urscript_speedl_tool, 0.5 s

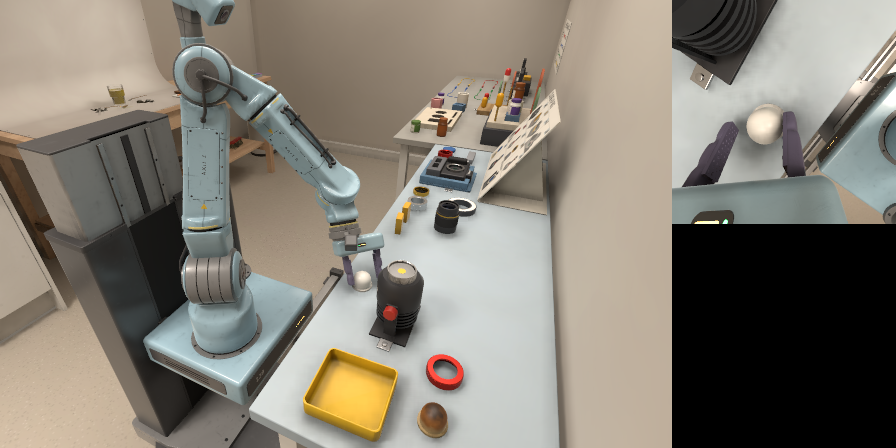R 37 514 605, 18 85 -49, -94 0 -33, 55. Camera 538, 0 53 85, 100 0 0

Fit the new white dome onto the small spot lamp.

speedl(in_tool([0.000, -0.001, 0.002, 0.00, 0.00, 0.00]), a=5)
rq_move(128)
